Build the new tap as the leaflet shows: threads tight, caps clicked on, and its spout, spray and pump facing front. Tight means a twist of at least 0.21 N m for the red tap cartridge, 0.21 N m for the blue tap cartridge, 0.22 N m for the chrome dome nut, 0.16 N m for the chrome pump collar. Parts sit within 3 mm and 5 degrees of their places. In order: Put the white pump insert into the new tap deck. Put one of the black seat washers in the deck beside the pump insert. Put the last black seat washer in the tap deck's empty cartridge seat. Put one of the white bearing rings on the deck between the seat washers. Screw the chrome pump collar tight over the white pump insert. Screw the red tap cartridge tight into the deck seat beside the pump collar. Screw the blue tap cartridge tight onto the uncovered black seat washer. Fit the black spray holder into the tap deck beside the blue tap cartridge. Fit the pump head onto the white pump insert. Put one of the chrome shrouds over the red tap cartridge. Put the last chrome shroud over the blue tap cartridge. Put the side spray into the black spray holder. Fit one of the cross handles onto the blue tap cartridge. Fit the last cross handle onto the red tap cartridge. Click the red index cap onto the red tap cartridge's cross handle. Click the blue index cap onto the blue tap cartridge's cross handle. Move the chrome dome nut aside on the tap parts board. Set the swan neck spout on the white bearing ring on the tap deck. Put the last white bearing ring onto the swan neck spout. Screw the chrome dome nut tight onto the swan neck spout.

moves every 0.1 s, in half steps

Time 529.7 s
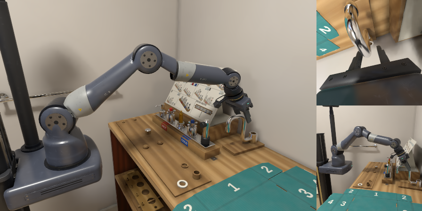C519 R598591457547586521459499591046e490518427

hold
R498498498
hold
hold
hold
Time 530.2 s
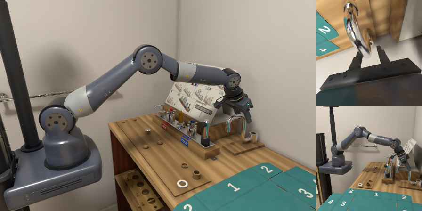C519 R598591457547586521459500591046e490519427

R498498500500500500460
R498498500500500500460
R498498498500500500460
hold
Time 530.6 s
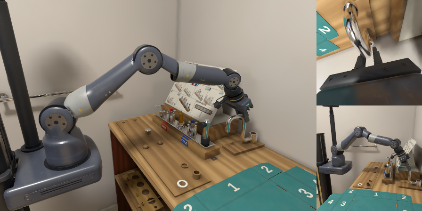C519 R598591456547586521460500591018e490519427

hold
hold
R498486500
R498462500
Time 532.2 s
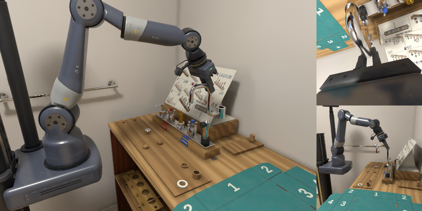C519 R551553446545586524453499588018e447481417

R399474519500494502500
R405480543
R414488560500496502500
R425496574500494502500
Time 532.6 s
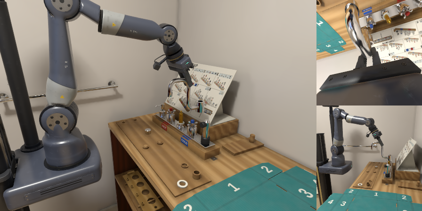C519 R531550457543587525451499587018e430476416

R434504581500494502500
R436508585500496500500
R441516576500496500500
R451526564
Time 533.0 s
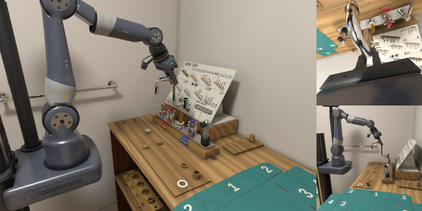C519 R518553475542587526448500585018e424475417

R467532543
R484536521
R493528509
R498512500
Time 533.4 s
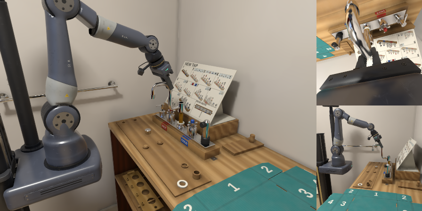C519 R514560480542587526448499585018e426476419

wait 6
R500498498
hold
hold
R500498498
R500500498
R500504500
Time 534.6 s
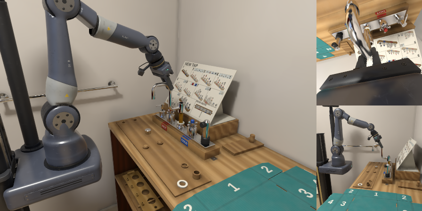C519 R515560479542587526448499585018e426476419

R500506500
R500508498
R498508498
R498510498
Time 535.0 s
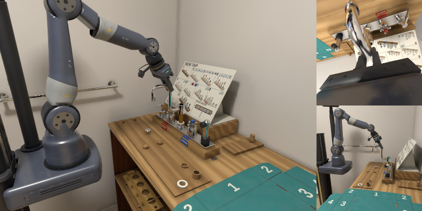C519 R515562479542587526448499585018e427476420

R500508498
R500508498
R500508498
R498510498
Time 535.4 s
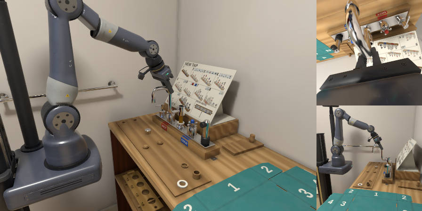C519 R515564479542587527448499585018e428476420

R498510498
R498510498
R500508498
R500508498
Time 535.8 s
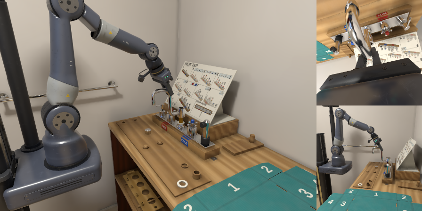C519 R515567479542587527448499585018e428476421

R500508498
R498508498
R498508500
R500508500
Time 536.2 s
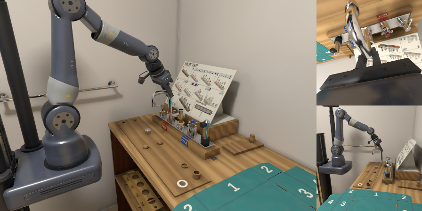C519 R515569480542587527448499585018e429476422

R500510498
R498510498
R498508498
R500508498
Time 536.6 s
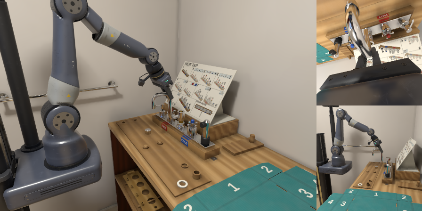C519 R515572480542587526448499585018e430477422

R500508498
R500508498
R498508498
R498506498
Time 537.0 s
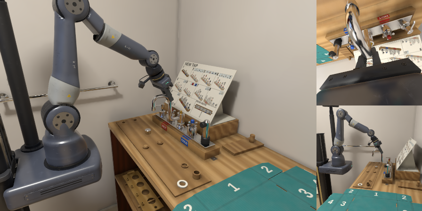C519 R515574479542587526448499585018e431477423

hold
hold
R500498498
hold
R500500498500500500532
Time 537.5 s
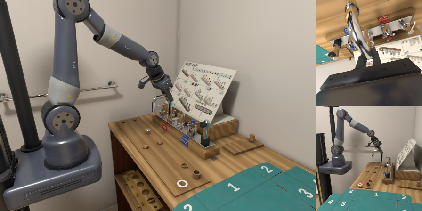C519 R515575479542587526448499585018e432477423

hold
hold
hold
hold
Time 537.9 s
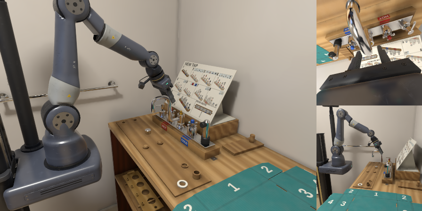C519 R515575479542587526448499585050e432477423

hold
R494486494
R483464487
R472444472500500502500
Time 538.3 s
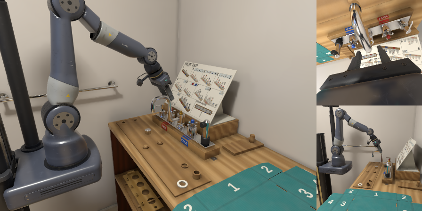C519 R512570478542587526448499585050e429476421

R465432456
R467438436498500504500
R476462414495500508500
R491496404493500511500
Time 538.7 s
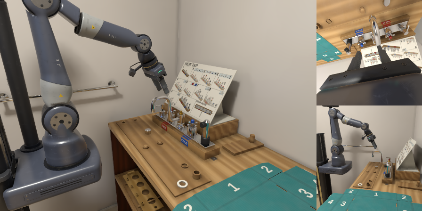C519 R506559462538589525448499585050e415474412

R505528405493500513500
R516550411491502515500
R520564414489502515500
R522566416489502515500
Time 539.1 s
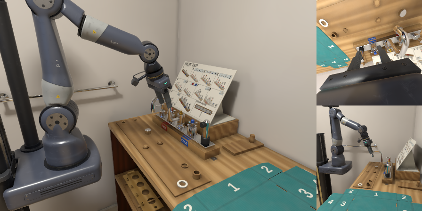C519 R509569445529594519448499585050e419475412

R522566418489502515500
R522564418489502515500
R520564418489500515500
R520564418491500515500
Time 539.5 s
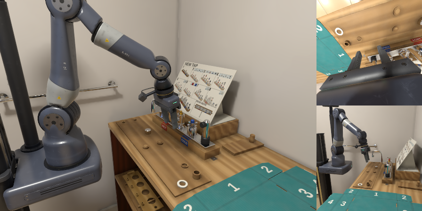C519 R514585424517598511449499586050e434477413

R520564418491502515500
R520562420489502513500
R520564420489502513500
R520566422491502511500
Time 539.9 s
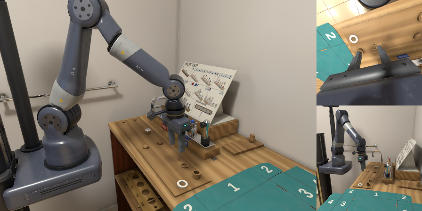C519 R518600407506600504450499587050e450482409

R519568426493500511500
R515566435495500508500
R512562449494500504500
R510556467496500502500
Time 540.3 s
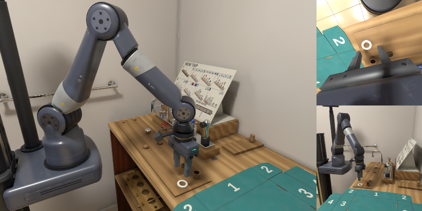C519 R522614394501600501450500587050e465491403

R505544484
R502528494
R498512498
hold
